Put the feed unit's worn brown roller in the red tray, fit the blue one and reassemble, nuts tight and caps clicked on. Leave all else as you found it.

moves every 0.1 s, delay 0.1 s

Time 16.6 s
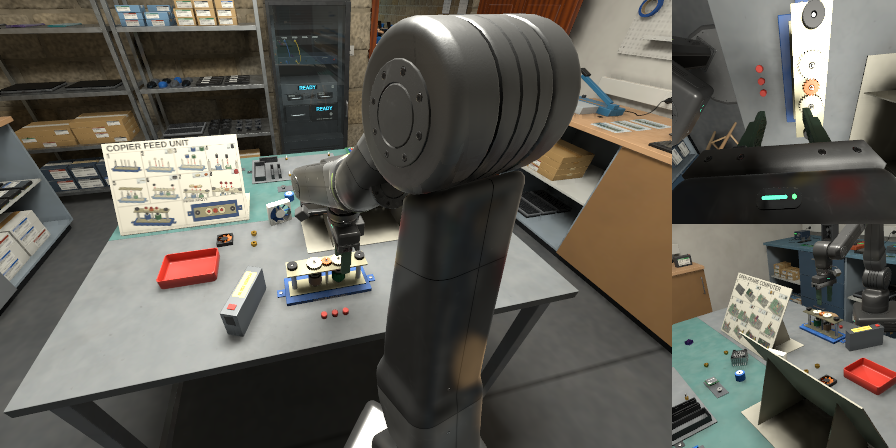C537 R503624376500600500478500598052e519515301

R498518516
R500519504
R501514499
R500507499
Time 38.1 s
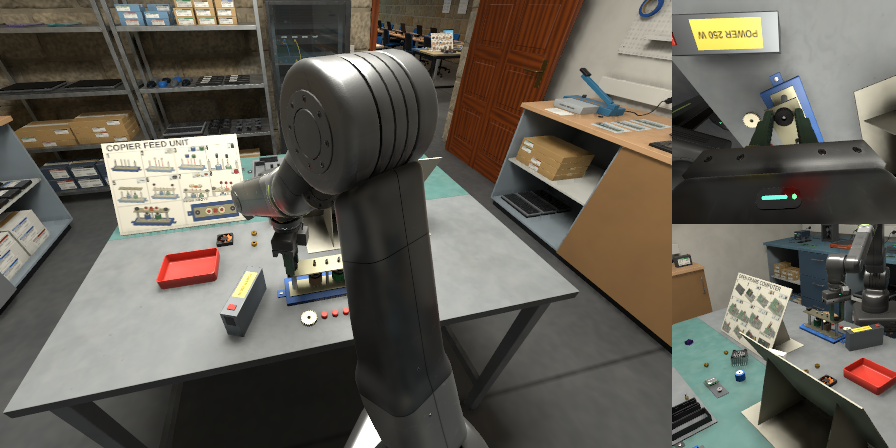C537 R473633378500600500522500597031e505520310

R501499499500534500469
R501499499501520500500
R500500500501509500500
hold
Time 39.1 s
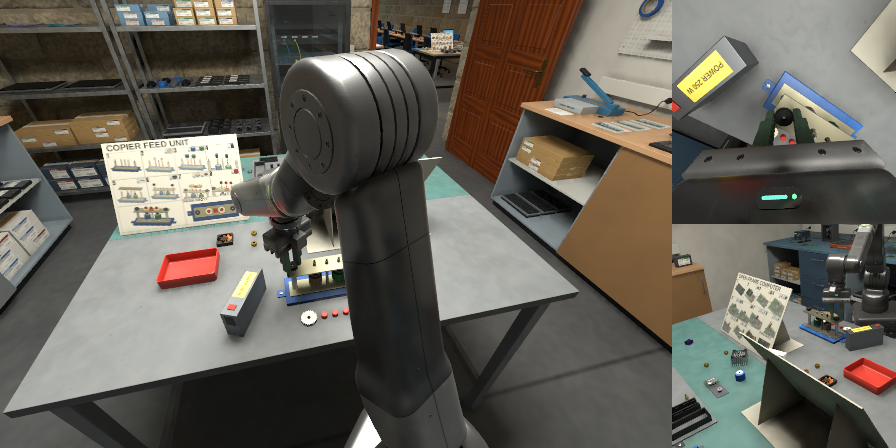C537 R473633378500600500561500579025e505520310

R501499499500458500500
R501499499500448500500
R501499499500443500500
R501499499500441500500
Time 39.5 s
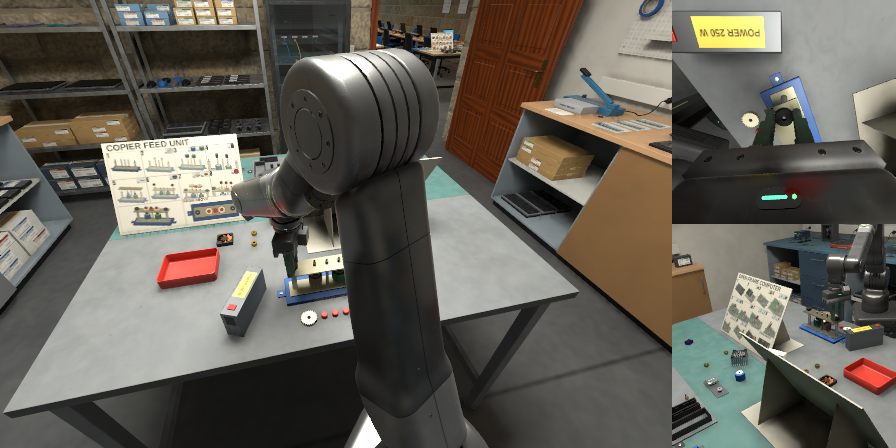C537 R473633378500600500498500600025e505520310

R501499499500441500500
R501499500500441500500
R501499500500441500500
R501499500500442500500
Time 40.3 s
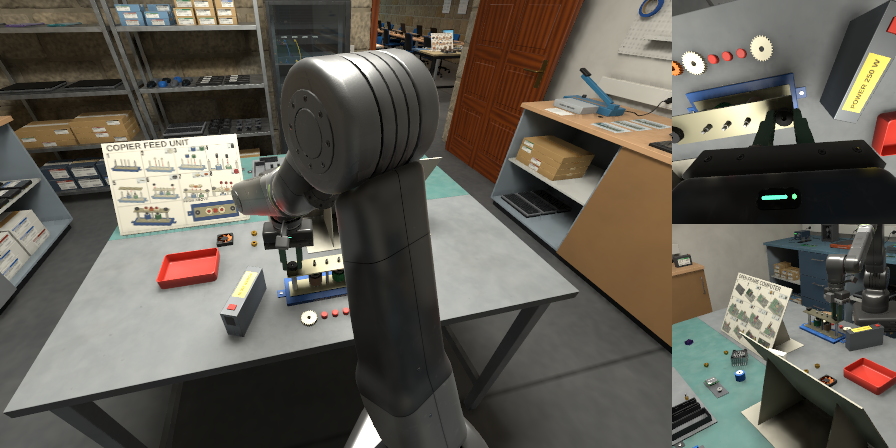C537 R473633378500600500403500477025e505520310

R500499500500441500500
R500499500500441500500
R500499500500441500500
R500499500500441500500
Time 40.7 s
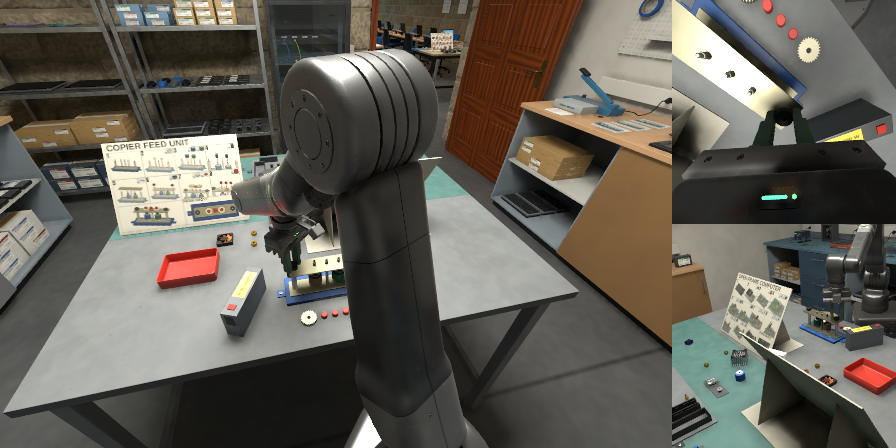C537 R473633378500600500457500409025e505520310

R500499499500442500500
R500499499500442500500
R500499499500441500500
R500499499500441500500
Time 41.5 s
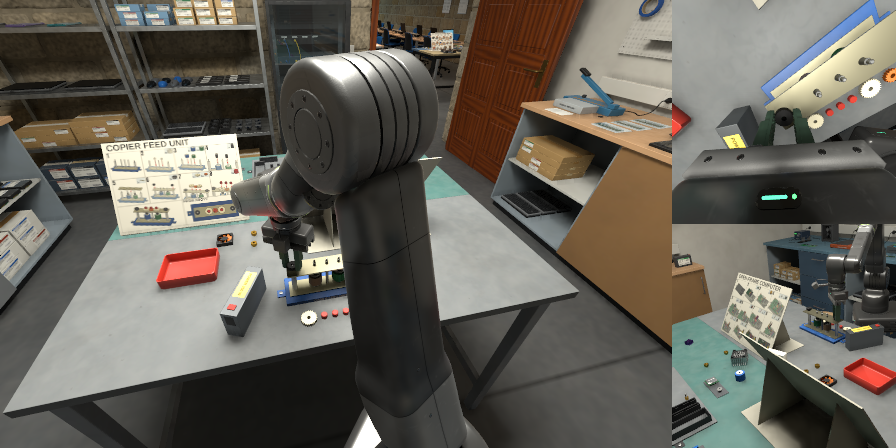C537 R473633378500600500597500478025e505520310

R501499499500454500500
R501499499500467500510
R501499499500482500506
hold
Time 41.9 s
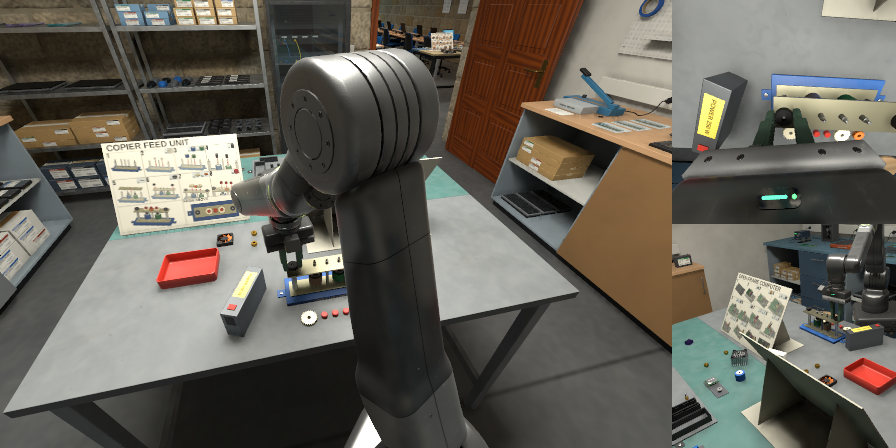C537 R473633378500600500592500538025e505520310

hold
R500500500500502500500
R500500500500512500500
R501500499500526500500
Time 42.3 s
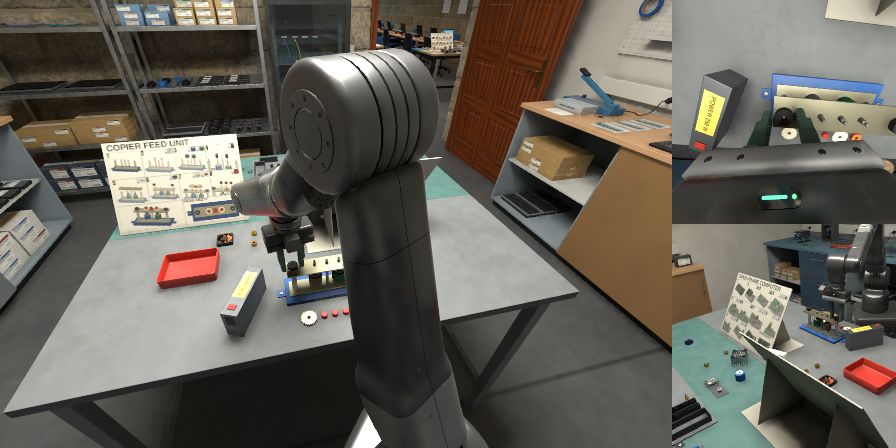C537 R473633378500600500593500537035e505520310

R501499499500541500500
R501499499500552500500
R501500500500557500500
R501500500500558500500
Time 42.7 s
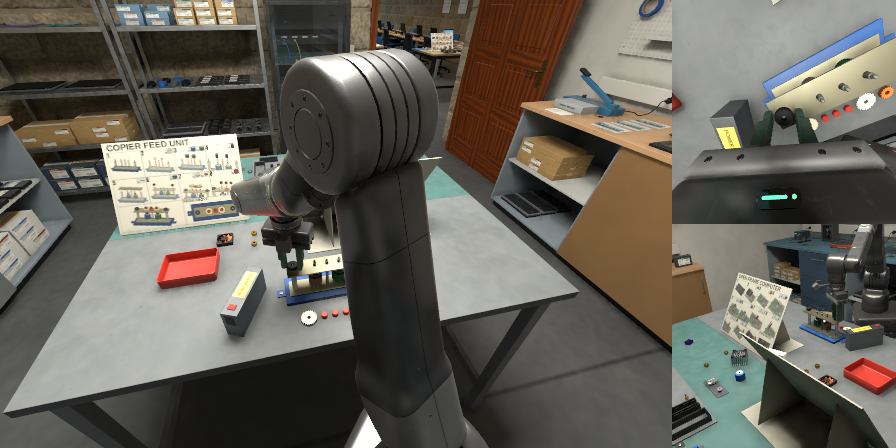C537 R473633378500600500596500472031e505520310

R500499499500558500500
R500499499500558500500
R501499499500558500500
R501500500500559500500
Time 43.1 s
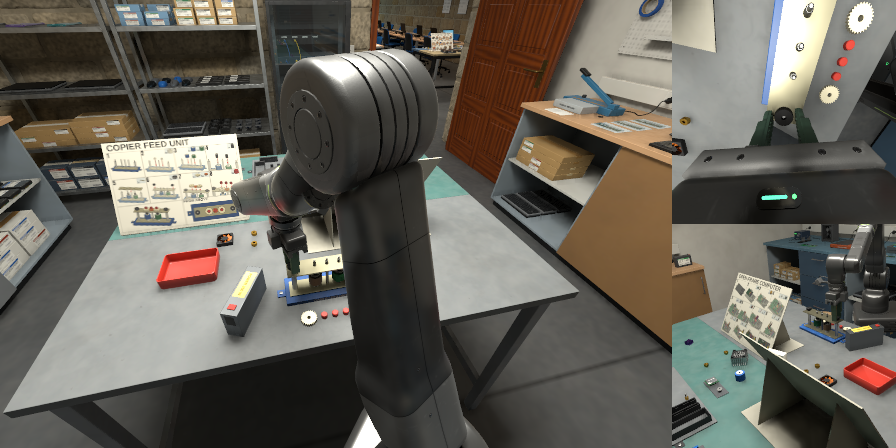C537 R473633378500600500539500408031e505520310

R501500500500559500500
R501500499500558500500
R501499499500558500500
R500499499500558500500
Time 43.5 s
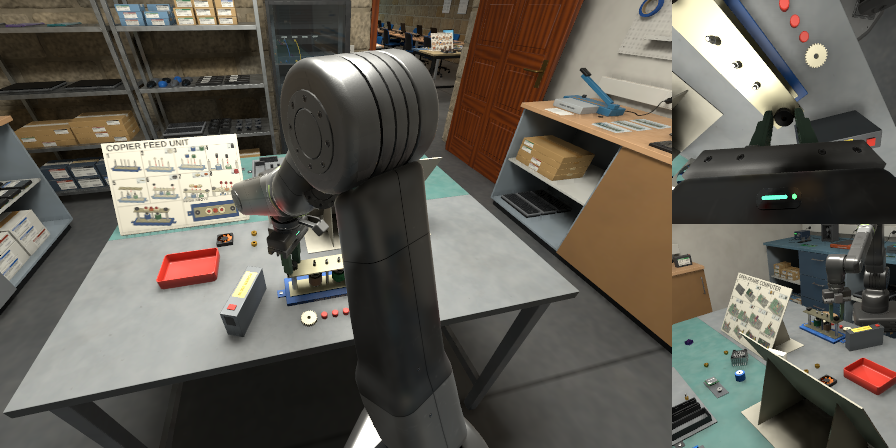C537 R473633378500600500453500412031e505520310

R500499500500558500500
R501500500500558500500
R501500499500558500500
R501499499500558500500
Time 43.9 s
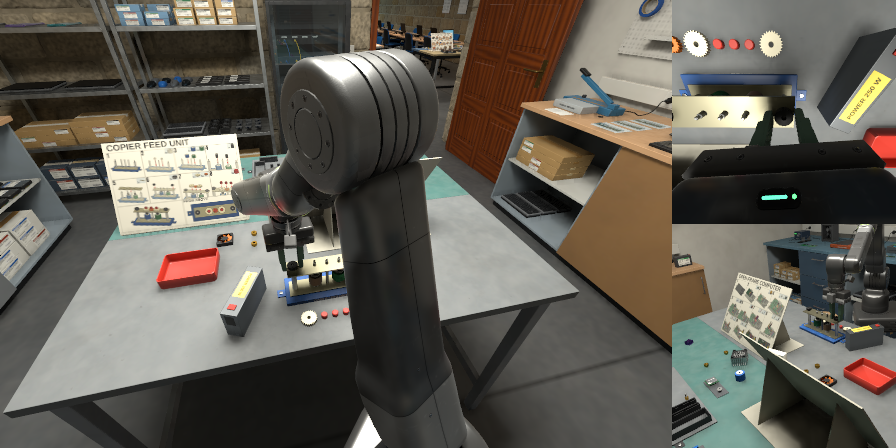C537 R473633378500600500402500480031e505520310

R501499499500558500500
R501499500500559500500
R501500500500559500500
R500500499500558500500
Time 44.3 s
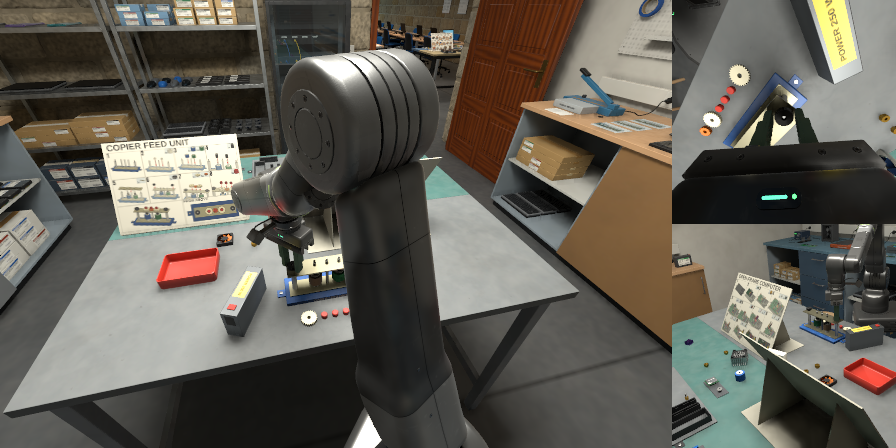C537 R473633378500600500423500564031e505520310

R500499499500558500500
R501499499500558500500
R501499500500558500500
R501500500501556500500
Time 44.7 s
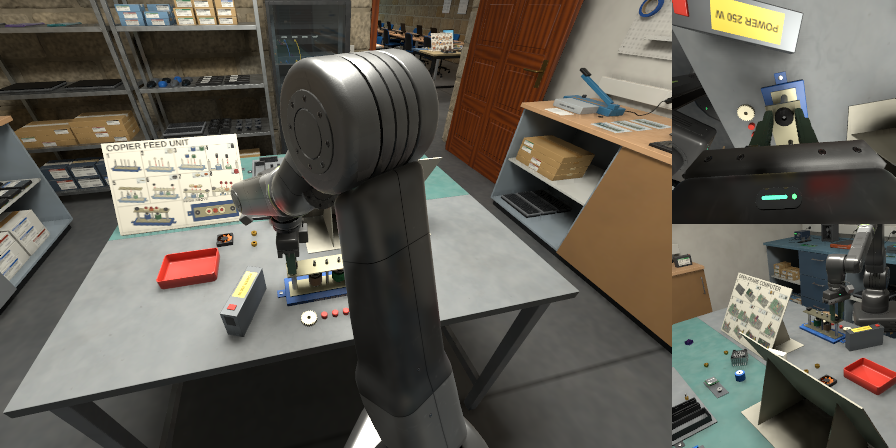C537 R473633378500600500500500600031e505520310

R501500499501546500500
R501499499500533500469
R501499499500520500500
R500500500500509500500
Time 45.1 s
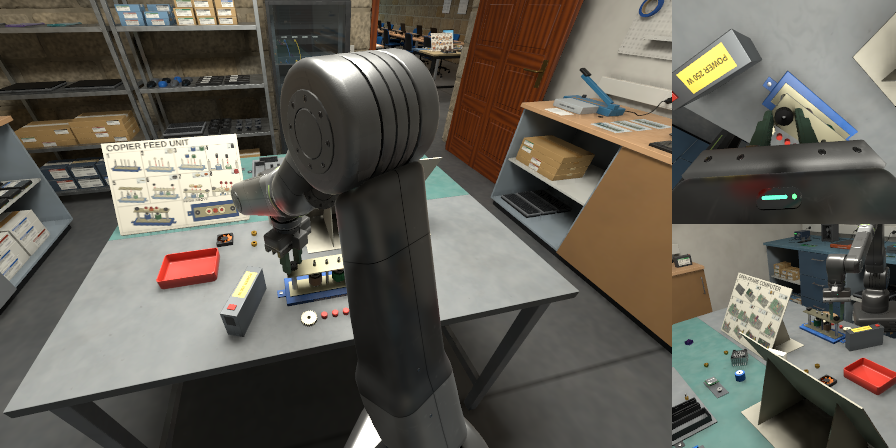C537 R473633378500600500558500581031e505520310

R500500499500503500500
hold
hold
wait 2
R501499499500487500500
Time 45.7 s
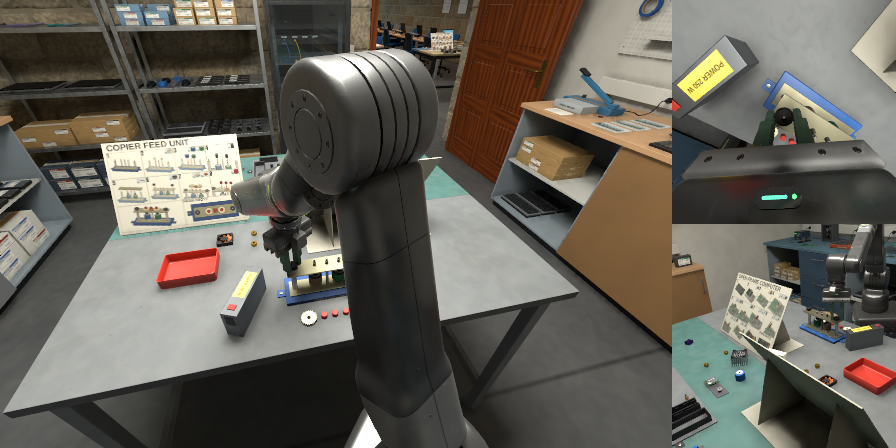C537 R473633378500600500562500578025e505520310

R501499499500473500500
R501499499500459500500
R501499499500448500500
R501499499500442500500
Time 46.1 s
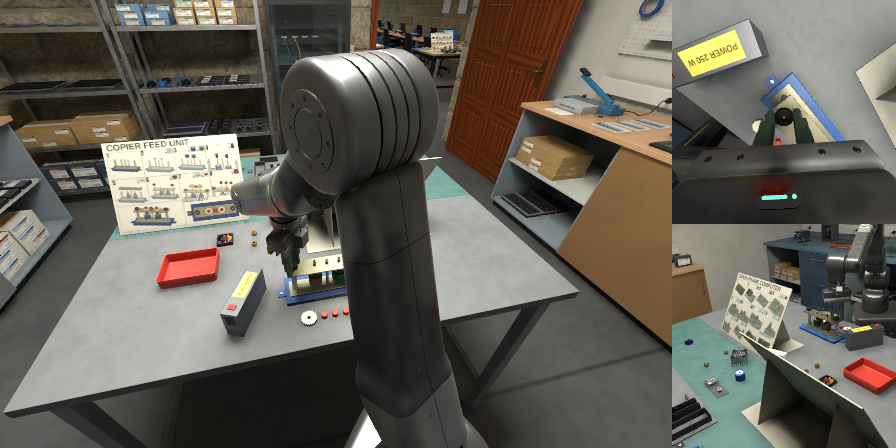C537 R473633378500600500529500596025e505520310

R501499499500441500500
R501499499500442500500
R501499499500442500500
R501499499500441500500
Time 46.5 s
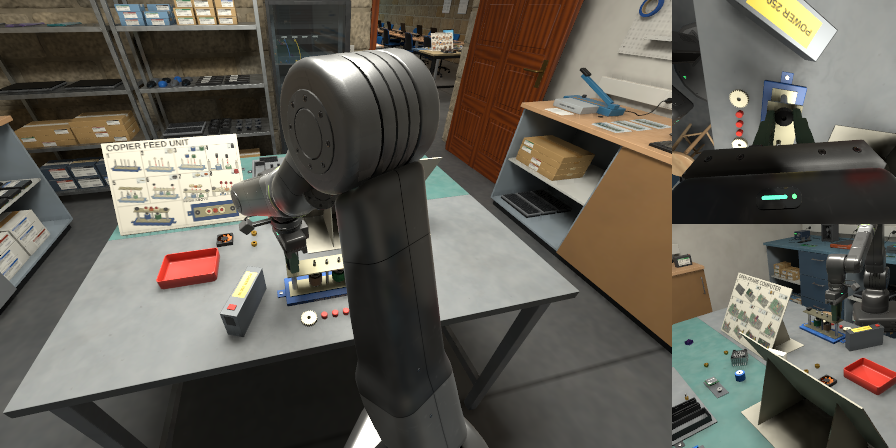C537 R473633378500600500445500583025e505520309

R501499499500441500500
R501499499500441500500
R501499500500441500500
R501499500500441500500
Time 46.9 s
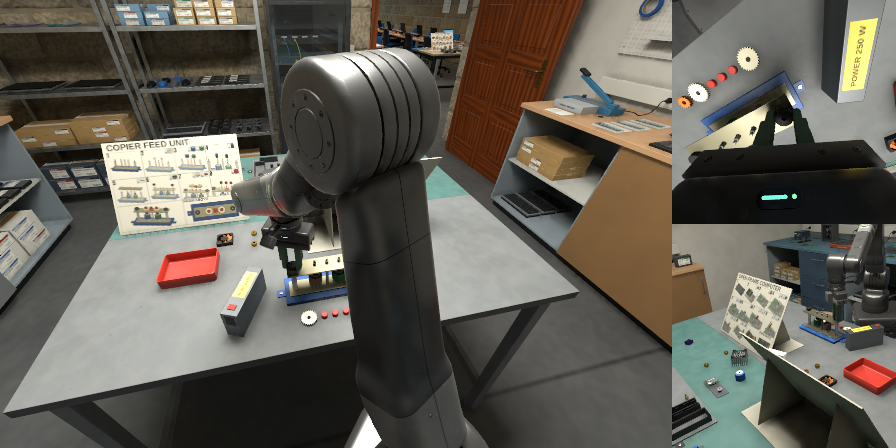C537 R473633378500600500400500509025e505520309

R501499499500442500500
R501499499500442500500
R501499499500441500500
R501499499500441500500
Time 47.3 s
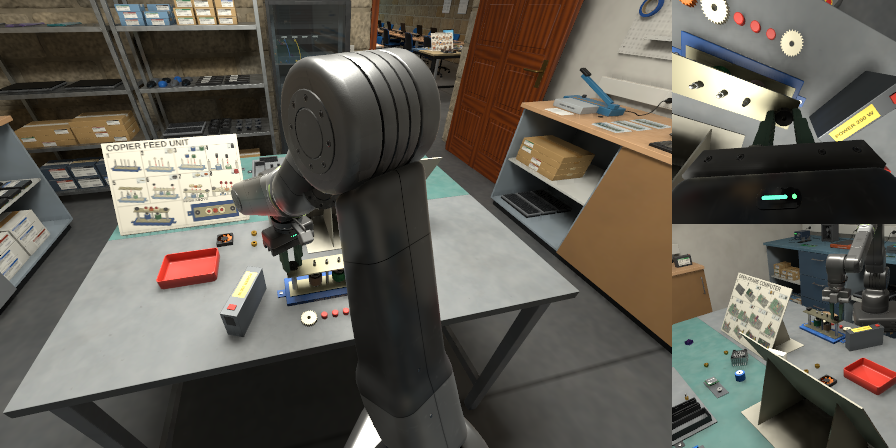C537 R473633378500600500430500428025e505520309

R501499499500441500500
R501499499500441500500
R501499499500442500500
R501499499500442500500
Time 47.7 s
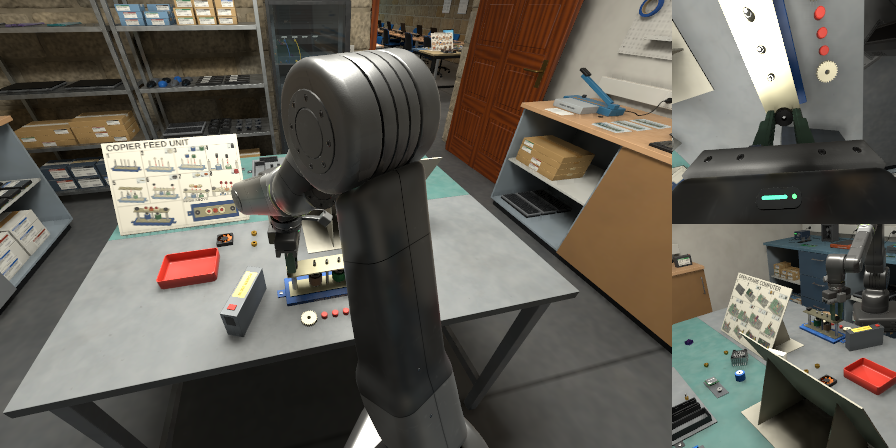C537 R473633378500600500512500401025e505520310

R501499499500441500500
R501499499500441500500
R501499499500441500500
R501499499500441500500
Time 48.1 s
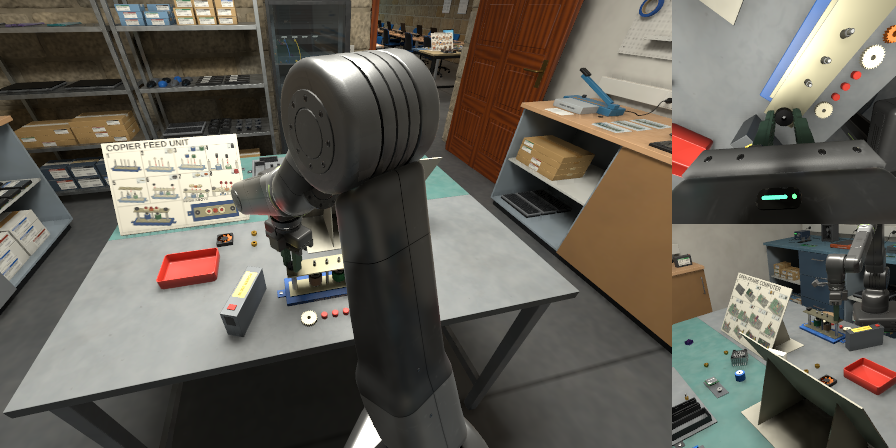C537 R473633378500600500585500447025e505520310

R501499499500444500500
R501499499500454500500
R501499499500466500510
R501499499500482500506
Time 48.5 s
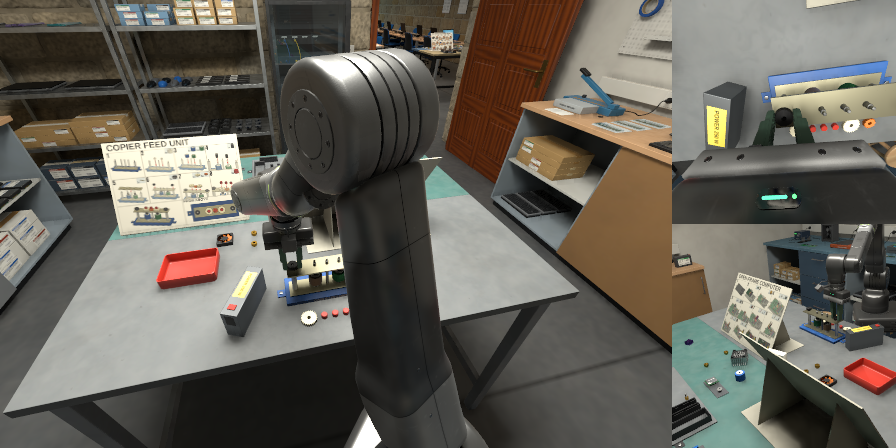C537 R473633378500600500597500525025e505520310

hold
hold
R501500499500500500500
R500500500
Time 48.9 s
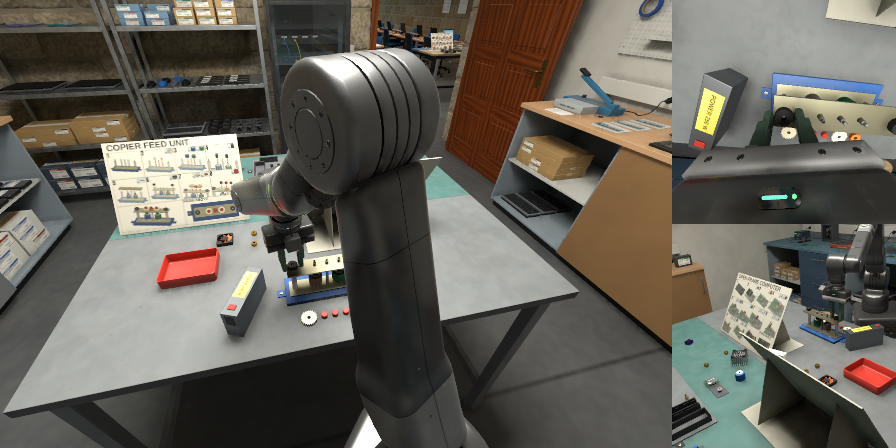C537 R473632378500600500592500540031e505520310

R500500500500502500500
R500499500500512500500
R501499499500525500500
R501499499500541500500
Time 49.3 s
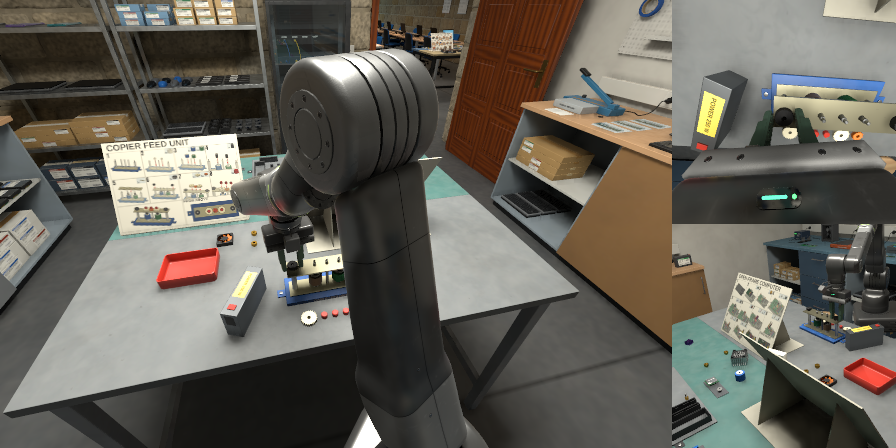C537 R473633378500600500594500533031e505520310

R501499500501553500500
R501500500501557500500
R501500499500558500500
R500499499500558500500
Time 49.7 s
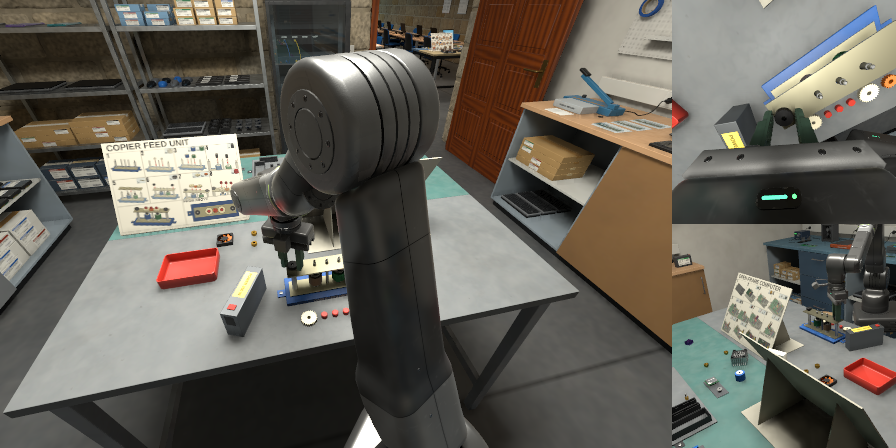C537 R473633378500600500592500462031e505520310

R500499499500558500500
R501500499500558500500
R501500500500559500500
R501499500500559500500
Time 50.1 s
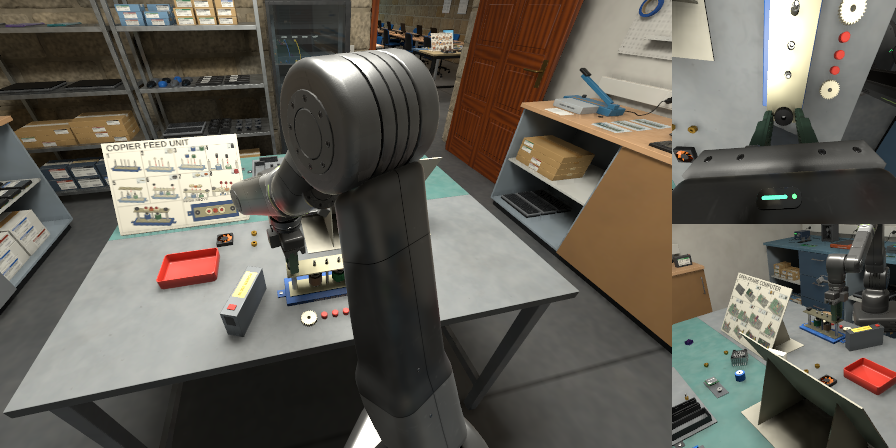C537 R473633378500600500529500404031e505520310

R501499499500558500500
R501499499500558500500
R500500500500558500500
R500500500500558500500
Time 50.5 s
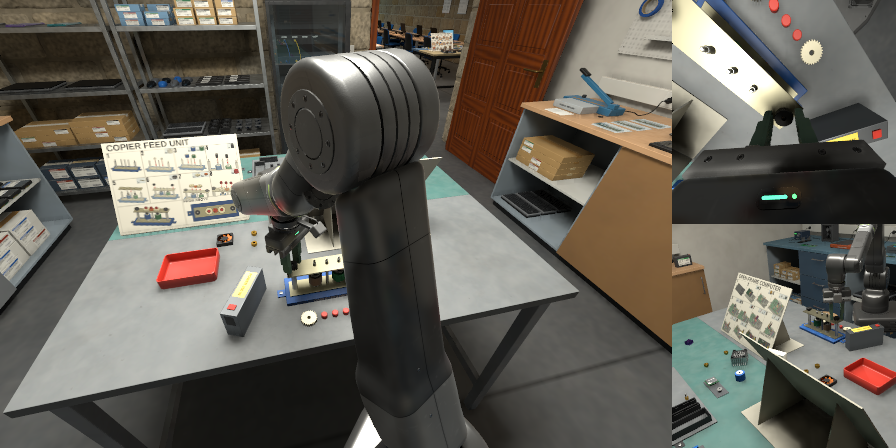C537 R473632378500600500444500417031e505520310

R501500499500558500500
R501499499500558500500
R501499499500558500500
R501499500500558500500
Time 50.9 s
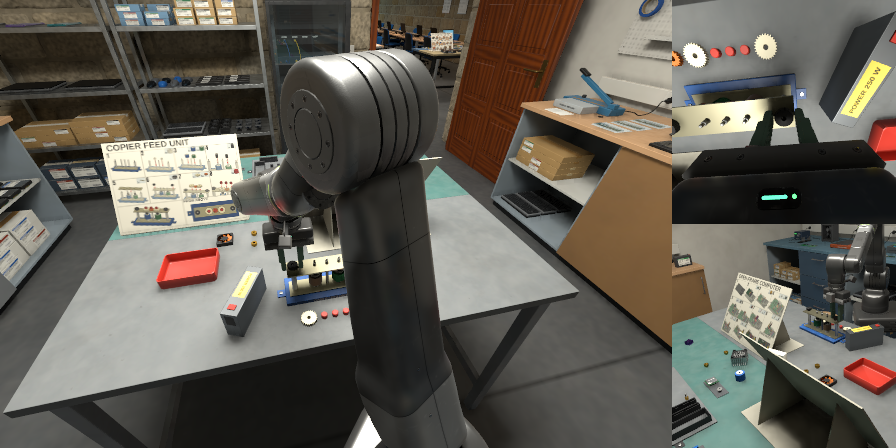C537 R473633378500600500400500491031e505520310

R501499500501558500500
R501500499501559500500
R500500499500559500500
R500499499500558500500
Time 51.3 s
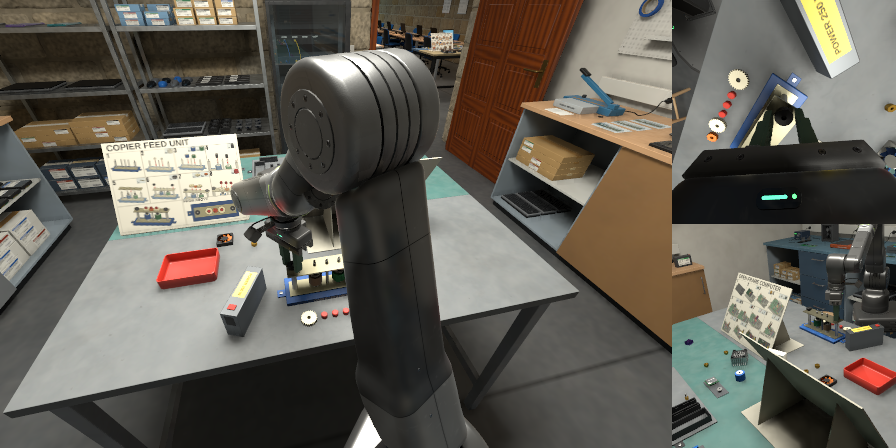C537 R473633378500600500430500571031e505520310

R501499500500558500500
R501499499500558501500
R501500499500556500500
R501500500500546500500
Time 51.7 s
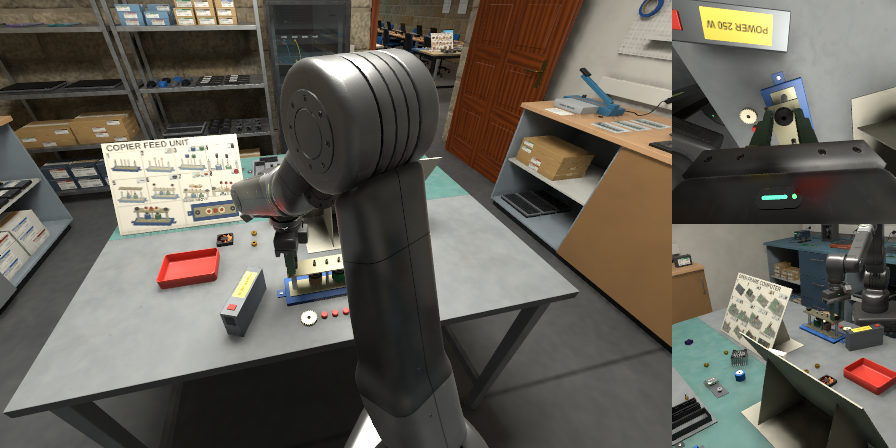C537 R473632378500600500511500599031e505520310

R500500500501533500469
R501499499501520500500
R501499499500509500500
hold
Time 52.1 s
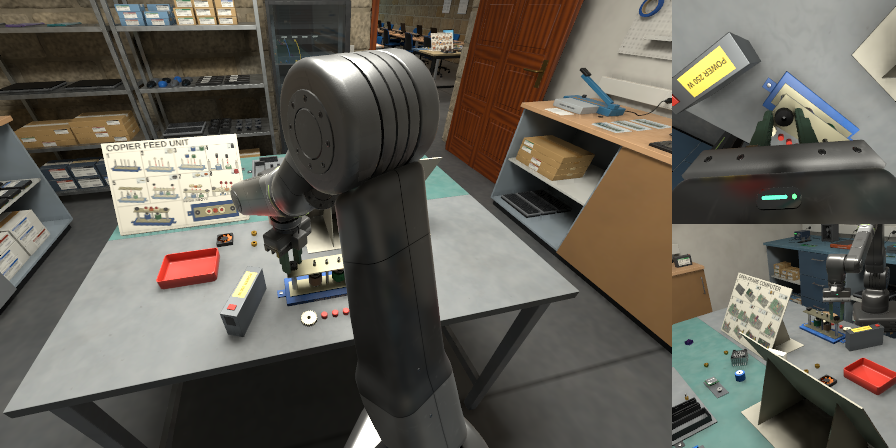C537 R473633378500600500560500580031e505520310

R501500499500501500500
hold
hold
hold
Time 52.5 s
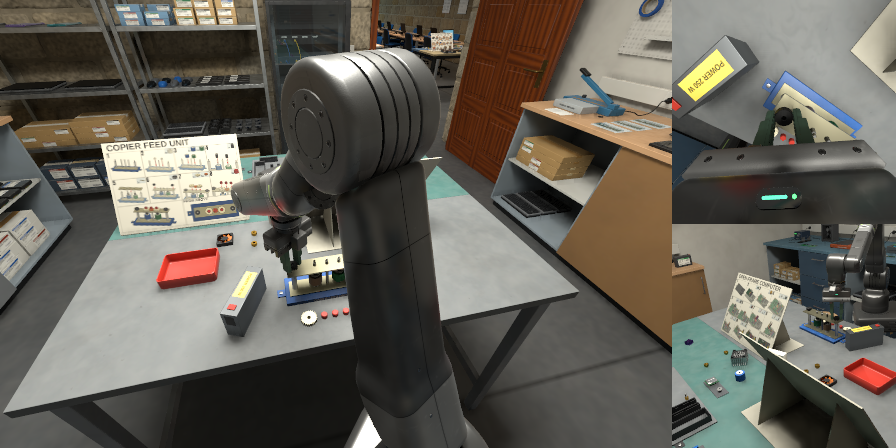C537 R473632378500600500562500578025e505520310

hold
R501500500500487500500
R500500500500473500500
R500500499500459500500
R500500499500447500500
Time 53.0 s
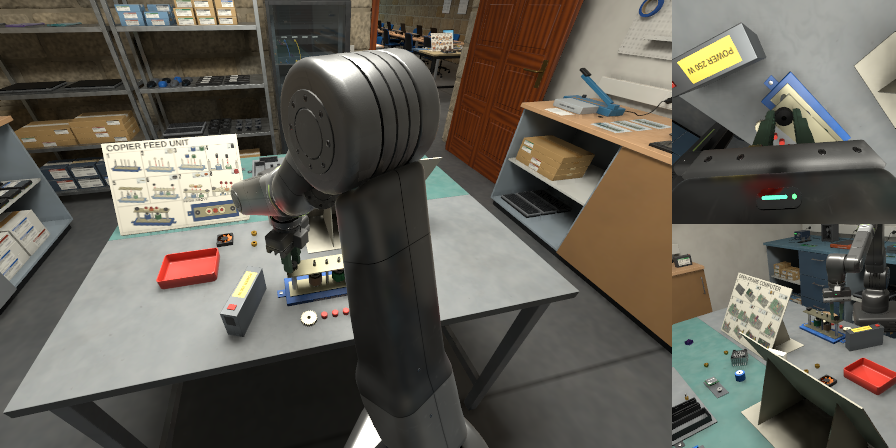C537 R473632378500600500538500592025e505520310

R501500499500442500500
R501500499500442500500
R501500499500442500500
R501500499500441500500
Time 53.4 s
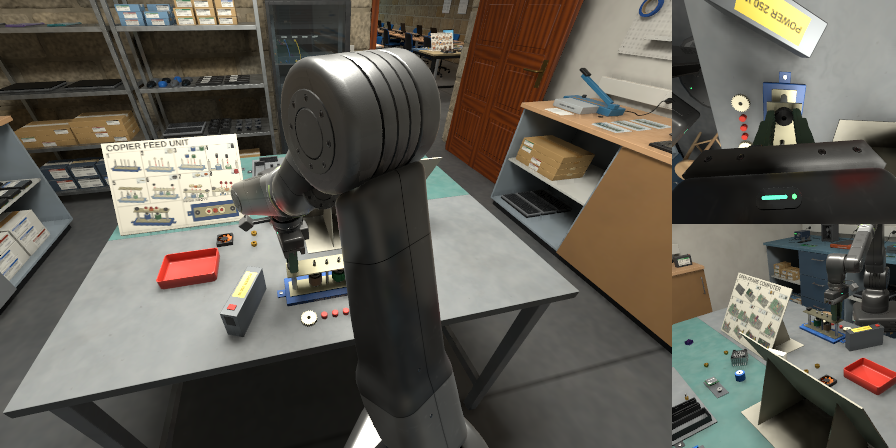C537 R473632378500600500454500589025e505520309

R501500499500441500500
R501500499500441500500
R501500499500442500500
R501500499500442500500
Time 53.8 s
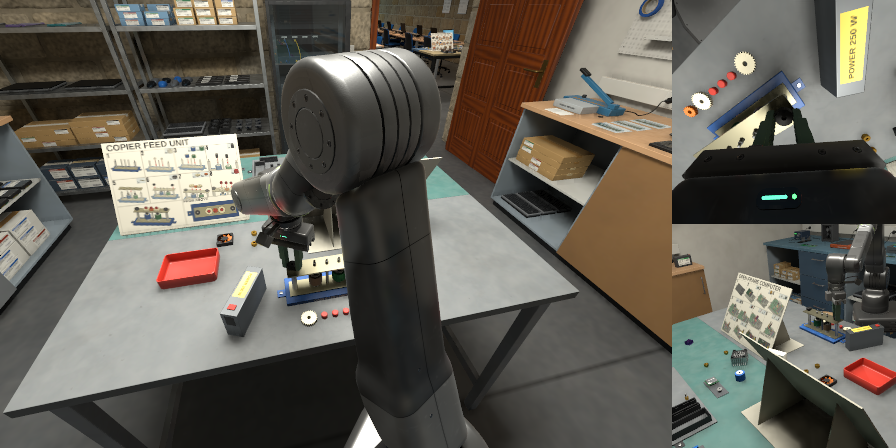C537 R473632378500600500402500520025e505520309

R501500499500441500500
R501500499500441500500
R501500499500441500500
R501500499500441500500
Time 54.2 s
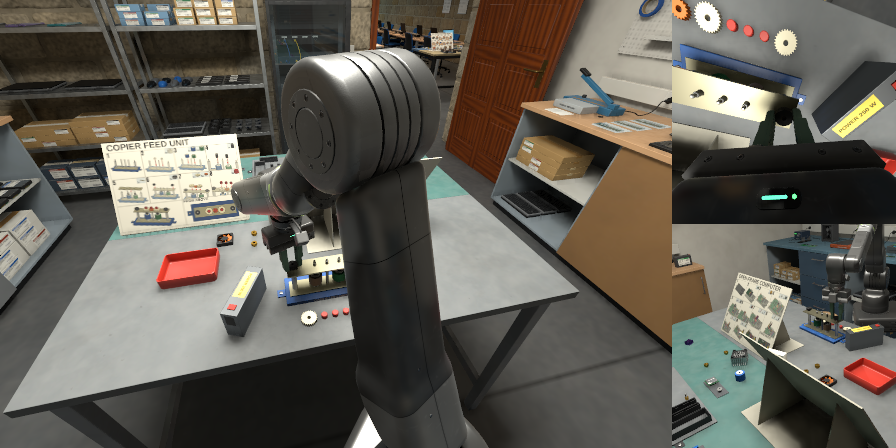C537 R473632378500600500423500436025e505520310

R501500499500442500500
R501500499500442500500
R501500499500441500500
R501500499500441500500
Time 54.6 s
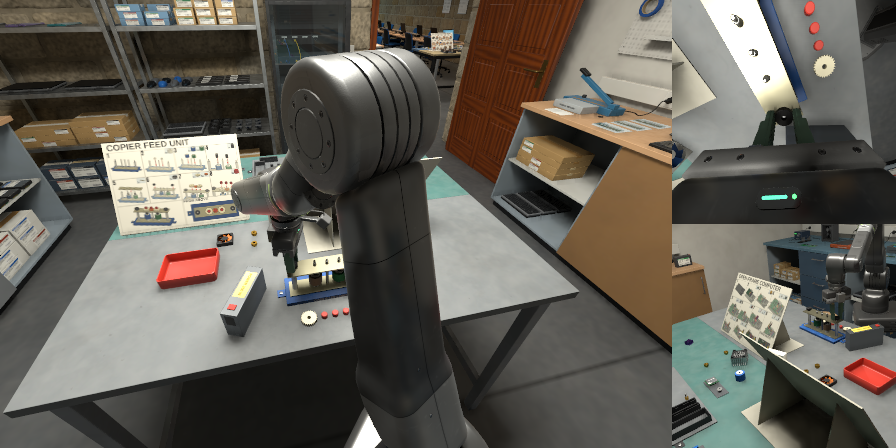C537 R473632378500600500501500400025e505520310

R501500499500441500500
R501500499500441500500
R501500499500442500500
R501500499500442500500
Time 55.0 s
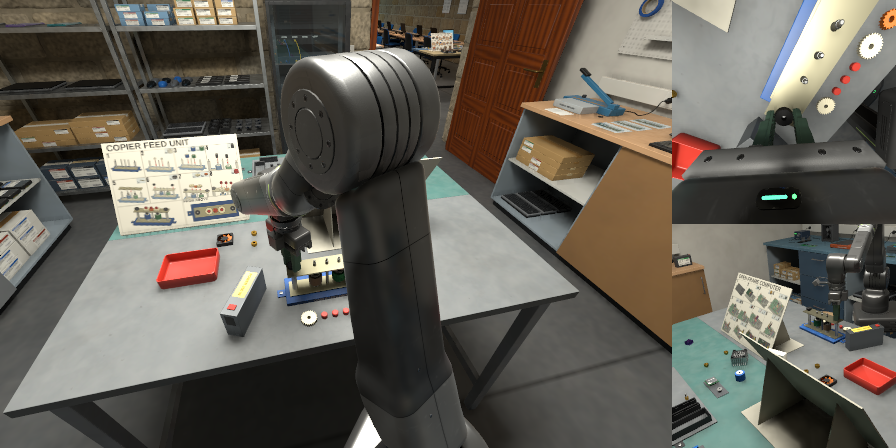C537 R473632378500600500578500438025e505520310

R501500500500441500500
R501500500500443500500
R501500500500454500500
R501500500500467500510
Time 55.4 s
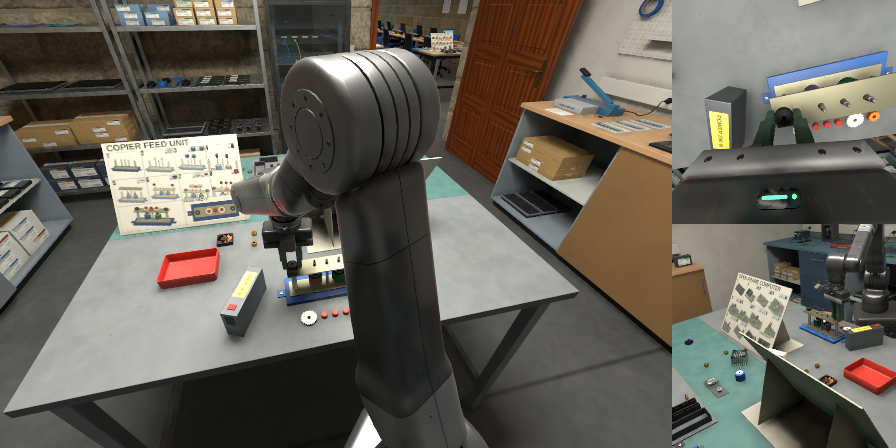C537 R473632378500600500598500518025e505520310

R501500500500482500506
hold
hold
R500500499500500500500
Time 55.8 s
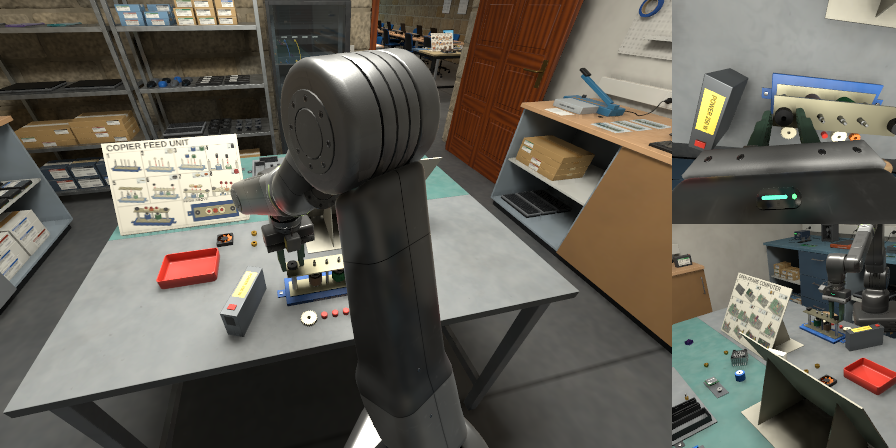C537 R473632378500600500592500540033e505520310

R500499499
R501499499500502500500
R501499500500513500500
R501499500500525500500
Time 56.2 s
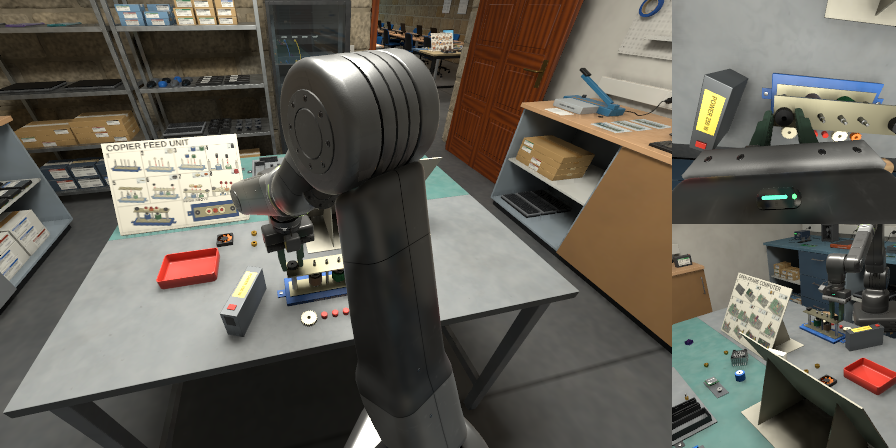C537 R473632378500600500593500537031e505520310

R501500499500540500500
R501500499500552500500
R500499499500557500500
R500499500500559500500
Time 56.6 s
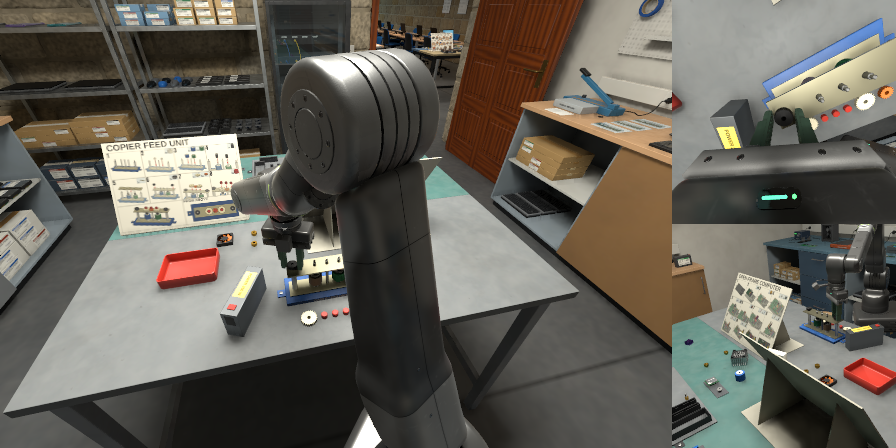C537 R473632378500600500596500472031e505520310

R501499500500559500500
R501500499500558500500
R501500499500558500500
R501499499500558500500
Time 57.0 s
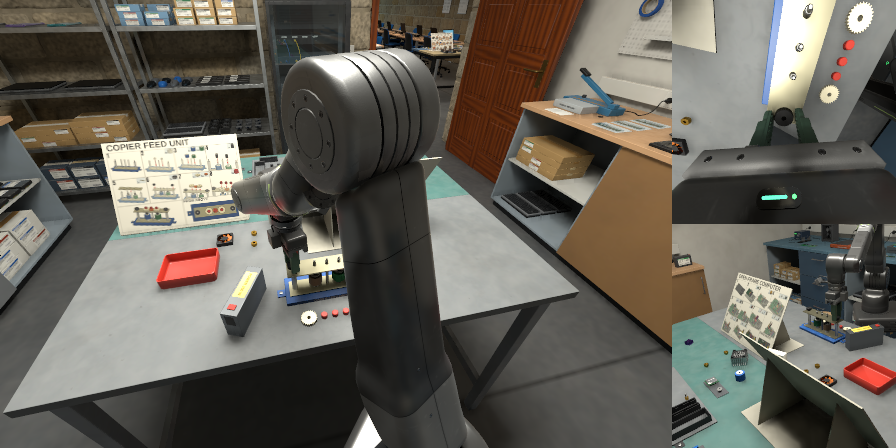C537 R473632378500600500539500408031e505520310

R501499500500558500500
R501500500500558500500
R500500499500558499500
R500499499500558500500
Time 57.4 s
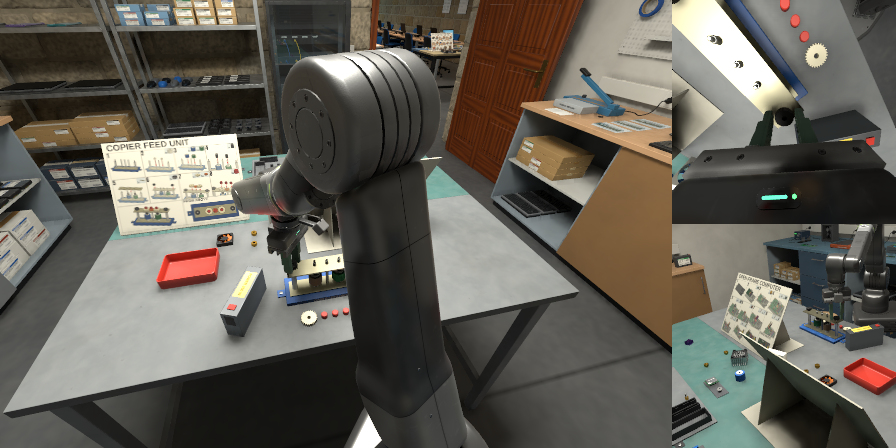C537 R473632378500600500454500411031e505520310

R501499499500559500500
R501500499500559500500
R501500500500558500500
R501499500500558500500
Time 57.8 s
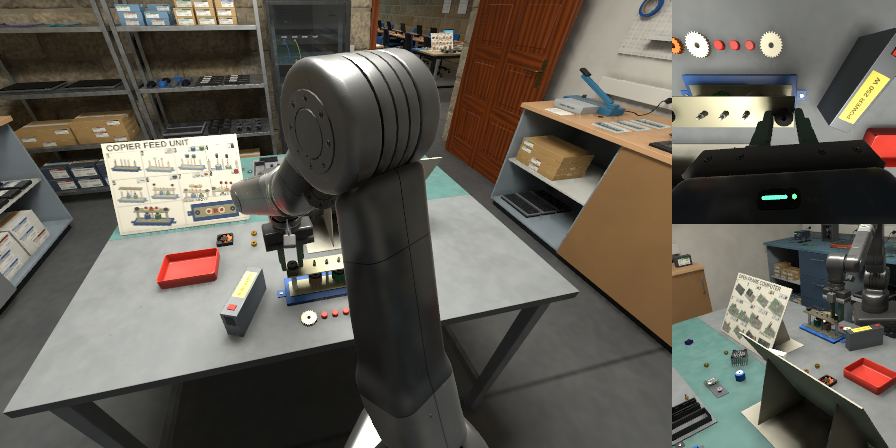C537 R473632378500600500402500480031e505520310

R501499499500558500500
R500500499500558500500
R500500499500558500500
R501499500500558500500
